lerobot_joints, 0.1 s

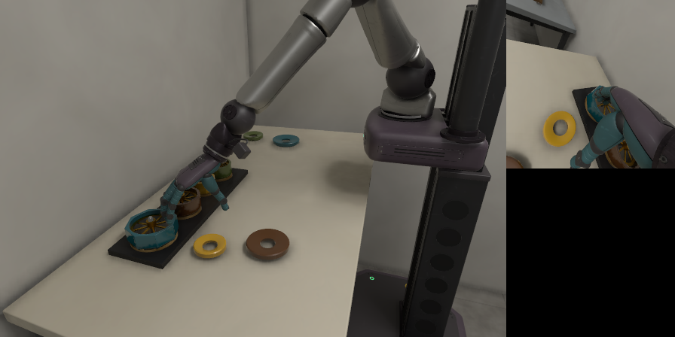R joints -60 51 -19 89 70 10 -57, 480 456 88, 1 2 -100, 73 68 2, 96, tips 15 -19 120, 21 111 121, 4 112 122, -12 112 118, -28 109 99. Torso joints 728. Base. Camera 111 988 490, 35 -83 -42, -93 -37 -5
{"j1.pos": -59.9, "j2.pos": 50.7, "j3.pos": -19.3, "j4.pos": 88.9, "j5.pos": 70.3, "j6.pos": 9.7, "j7.pos": -56.9, "grip.pos": 100, "thumb_x.pos": 14.9, "thumb_y.pos": -19.2, "thumb_z.pos": 119.6, "index_x.pos": 21.1, "index_y.pos": 110.6, "index_z.pos": 121.1, "middle_x.pos": 4.1, "middle_y.pos": 111.7, "middle_z.pos": 122.1, "ring_x.pos": -12.3, "ring_y.pos": 111.8, "ring_z.pos": 118.5, "little_x.pos": -27.9, "little_y.pos": 109.3, "little_z.pos": 98.9, "t1.pos": 727.6, "forward.pos": 0.0, "left.pos": 0.0, "turn_left.pos": 0.0}

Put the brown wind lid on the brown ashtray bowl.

{"j1.pos": -47.4, "j2.pos": 47.4, "j3.pos": 1.0, "j4.pos": 95.3, "j5.pos": 72.8, "j6.pos": -1.8, "j7.pos": -71.8, "grip.pos": 100, "thumb_x.pos": 14.9, "thumb_y.pos": -19.9, "thumb_z.pos": 118.0, "index_x.pos": 21.1, "index_y.pos": 110.6, "index_z.pos": 122.1, "middle_x.pos": 4.1, "middle_y.pos": 111.7, "middle_z.pos": 123.1, "ring_x.pos": -12.4, "ring_y.pos": 111.6, "ring_z.pos": 118.5, "little_x.pos": -27.8, "little_y.pos": 109.4, "little_z.pos": 98.9, "t1.pos": 728.2, "forward.pos": -0.1, "left.pos": 0.2, "turn_left.pos": 0.0}
